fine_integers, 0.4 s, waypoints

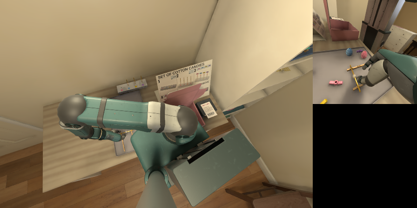R 257 263 74, 22 -37 -90, -88 -48 -2, 14, tips 15 26 124, 15 67 126, 6 44 74. Base. Head -30 66. Camera -8 144 943, 36 -20 -91, -49 -87 0
25660,26296,7406,24759,-14685,5681,1418,1498,2646,12421,1524,6742,12577,610,4385,7414,0,0,0,-5150,11480

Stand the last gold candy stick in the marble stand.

26472,24223,2115,24316,-15052,5362,1392,1495,2656,12421,1511,6710,12574,604,4397,7436,0,0,4,-5149,11477
